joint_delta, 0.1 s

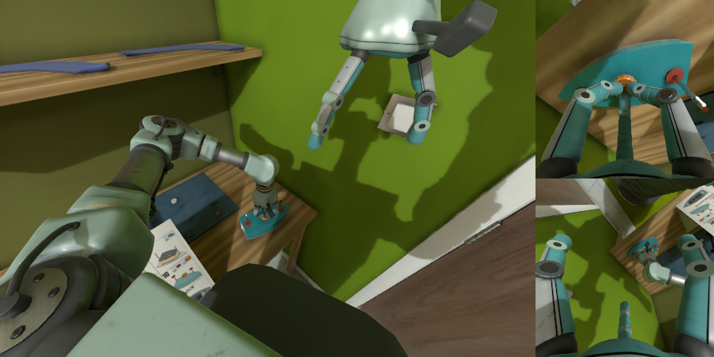R joints 160 -2 -133 83 -43 98 108, 381 24 538, 0 0 -100, 0 100 0, 142, tips 0 -82 147, 71 41 147, -71 41 147. L joints 88 41 -115 104 103 -77 66, 469 220 72, 0 0 -100, -93 36 0, 8, tips 0 12 146, 10 -6 146, -10 -6 146. Torso joints 383. Base. Camera 98 36 666, 65 30 -70, 42 -91 0

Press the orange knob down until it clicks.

R497498499496499502498500 L489498500491493506494501t500500500i500500500m500500500 B500500500
